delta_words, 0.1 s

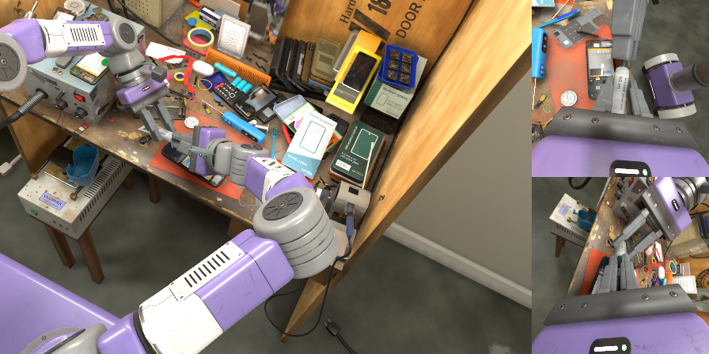R -34 926 630, -62 55 56, 3 -70 72, 8. L -73 948 665, 49 71 -50, -72 0 -70, 26. Camera 1039, 14 85 51, 99 -17 0

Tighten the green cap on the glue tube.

R right 0 tipnear 16 cw 13 tipleft 16 close 1 L right 0 close 2
